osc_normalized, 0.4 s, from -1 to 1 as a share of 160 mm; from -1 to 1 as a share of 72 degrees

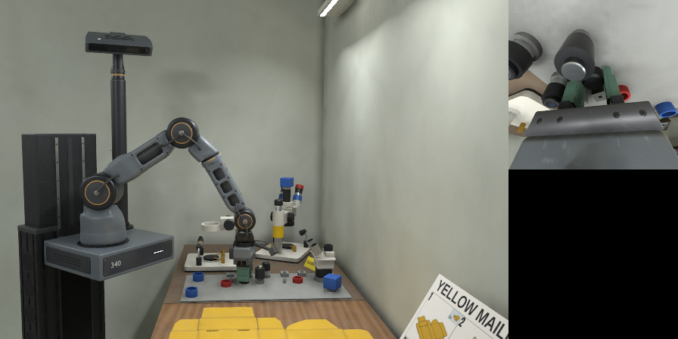R 417 276 829, 0 0 -100, 40 -91 0, 32. Base. Camera 1277 -910 1306, -57 82 -9, 82 57 1

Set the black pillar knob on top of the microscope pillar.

[0.002, 0.000, 0.149, 0.000, 0.000, 0.000, 1.00, 0.000, 0.000, 0.000]
